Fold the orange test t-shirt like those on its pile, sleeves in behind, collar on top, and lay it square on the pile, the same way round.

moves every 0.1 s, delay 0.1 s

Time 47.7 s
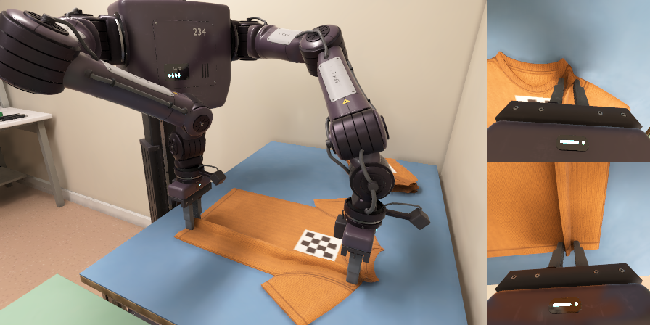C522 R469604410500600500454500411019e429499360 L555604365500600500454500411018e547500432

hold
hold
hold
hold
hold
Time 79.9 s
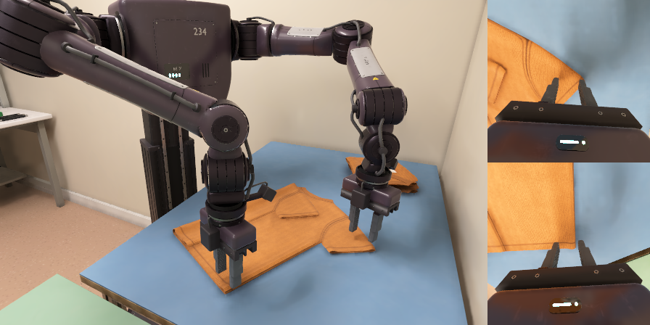C522 R494599360500600500561500421037e429493360 L569599393500600500560500420039e571496460

R498508501 L500508501
R498508501 L499507500500499499500
R498507501 L499506501
R498505501 L499505501
R498503501 L499504501
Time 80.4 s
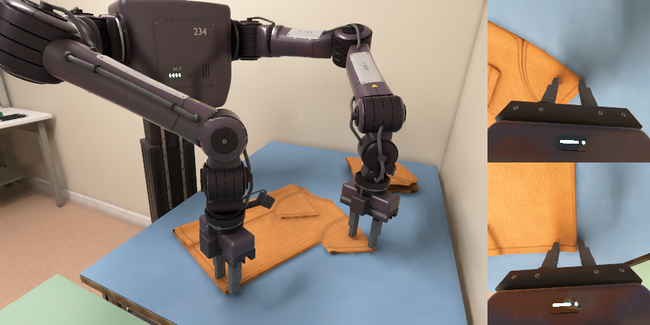C522 R493603360500600500561500421037e429496360 L569603393500600500561500421039e570498459

R499502501500501499500 L499502501500500500497
R499501500500501499497
R499501501500500500500
R499501501500500500493 L499501501500500500496
hold
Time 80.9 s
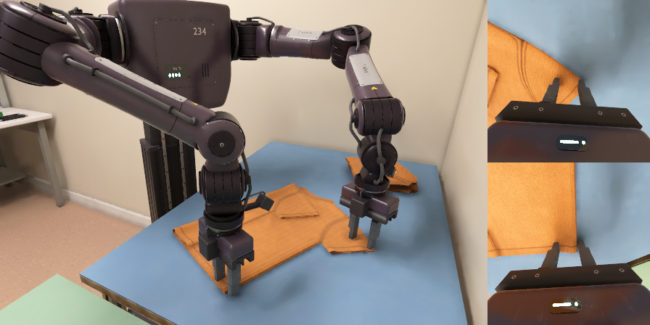C522 R493604360500600500560500420034e429496360 L569604393500600500561500421036e570498458

R499501500500500500497 L499501501500500500496
L499501502
R498501501499500500495 L498501503500500500495
R498501502 L498501503
R498501503500500500497 L498501503500500500497
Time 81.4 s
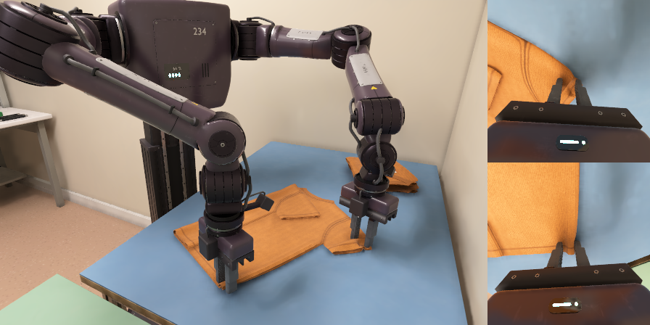C522 R493604360500600500560500420022e429496360 L569604393500600500561500421024e570498459

R497501503 L497501503
R497501503500500499495 L497501503501500500495
R497501503 L498501504
R497501502500500500497 L498501504500500500496
R497501503 L498501504
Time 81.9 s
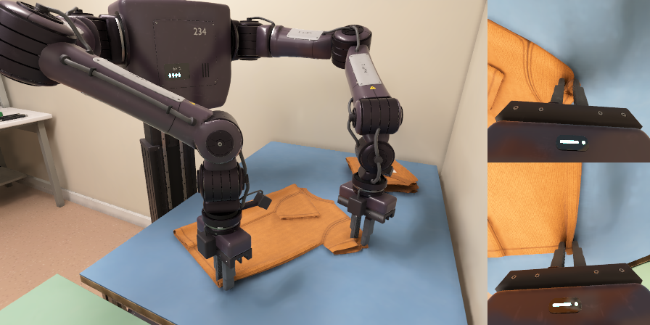C522 R492604361501600500560499420014e428496360 L568604394500600500561500421016e571498459

R497501503500500500495 L498501503500500500495
R497501503 L498501503
R497501502 L498501504500500500495
R497501503 L497501504
R497501503 L497501504
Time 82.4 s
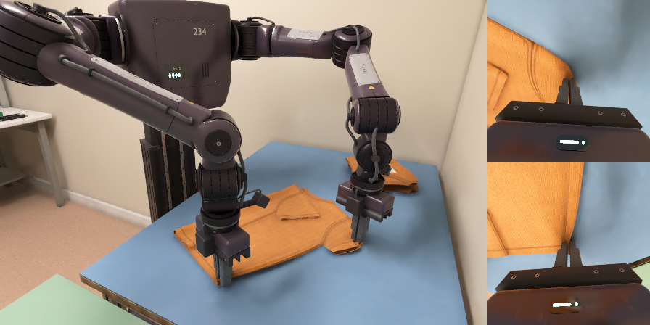C522 R492604362501600500561500420005e427496360 L568604395500600500561499421002e571498461

L497501504
R498501502
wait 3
L499500502
R498500501 L499499502
R498499501 L499497502
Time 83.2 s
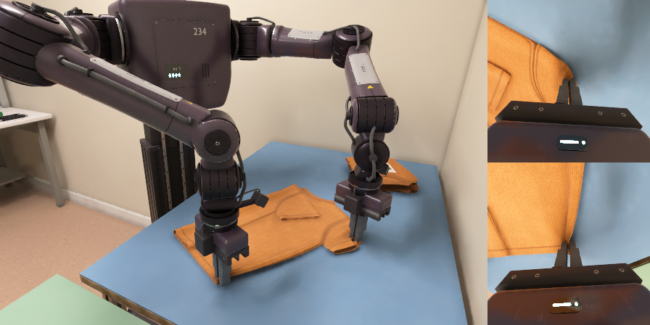C522 R491604363501600500561499420005e427496360 L567604396500600500561500421002e572498461

R499498501 L499494502
R499496501499500499500 L498492502
R499495501 L498490502
R498494501498500499500 L497488503499500499500
R498494502498500499500 L497486503
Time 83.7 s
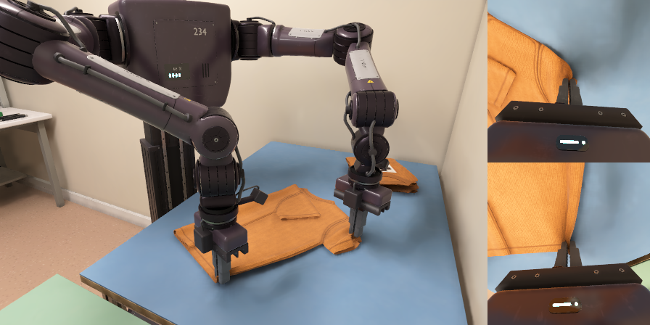C522 R491602363502600499561498420004e426496360 L567600397500600500561499421002e572497463

R498493502498500499500 L496485504499500499500
R498493502498500498500 L496484505
R498493502497500498500 L495484506499500499500
R498493502497500498500 L494484507499500499500
R497493503497500497500 L493483509498500498500
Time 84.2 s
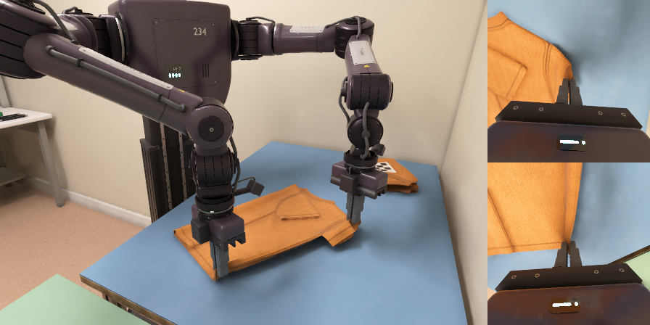C522 R490599364504600494561493421004e423494359 L565592399502600498561497421002e574493467

R497493504496500497500 L492482510497500498500
R496494504496500497500 L490483512497500498500
R496494504496500497500 L490484513498500498500
R496495505495500496500 L489487514498500498500
R496497505495500496500 L488489514497500498500e502495511
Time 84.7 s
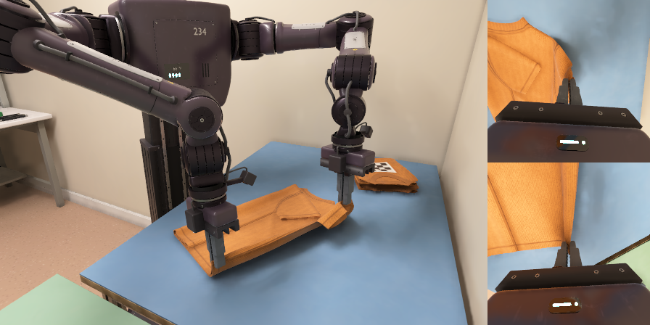C522 R489595365510599487560483422004e419492358 L560583405506600493561491421002e577490475

R495498505495500496500 L488491514497500498500e502495511
R495497505495500497500 L488493515497500498500e502497512
R495498505496500497500 L488494515497500497500
R496498505496500496500 L488495516497500497500
R496498506495500496500 L488496516497500498500
